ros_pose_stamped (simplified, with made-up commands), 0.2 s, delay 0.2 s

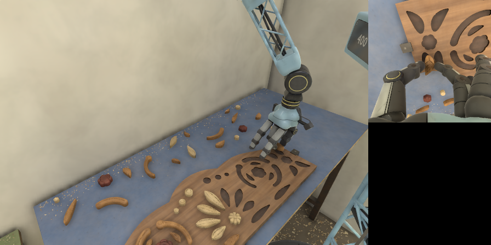R 195 -325 74, 1 2 -100, 79 61 2, 21, tips 0 -23 176, 30 112 167, 0 21 178, -30 110 167. Base. Camera 404 424 661, 19 -80 -56, -98 -21 -4
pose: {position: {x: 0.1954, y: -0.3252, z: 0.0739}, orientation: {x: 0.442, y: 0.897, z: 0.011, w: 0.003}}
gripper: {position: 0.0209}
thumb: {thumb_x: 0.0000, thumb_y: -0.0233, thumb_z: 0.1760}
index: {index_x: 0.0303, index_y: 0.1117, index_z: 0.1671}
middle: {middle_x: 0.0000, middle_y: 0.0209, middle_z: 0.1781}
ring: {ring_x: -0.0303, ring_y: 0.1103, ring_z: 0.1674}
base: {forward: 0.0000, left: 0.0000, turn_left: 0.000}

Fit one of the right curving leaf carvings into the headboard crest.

pose: {position: {x: 0.1942, y: -0.3258, z: 0.0715}, orientation: {x: 0.441, y: 0.897, z: 0.008, w: 0.002}}
gripper: {position: 0.0064}
thumb: {thumb_x: 0.0000, thumb_y: -0.0202, thumb_z: 0.1751}
index: {index_x: 0.0303, index_y: 0.1114, index_z: 0.1673}
middle: {middle_x: 0.0000, middle_y: 0.0168, middle_z: 0.1763}
ring: {ring_x: -0.0303, ring_y: 0.1100, ring_z: 0.1676}
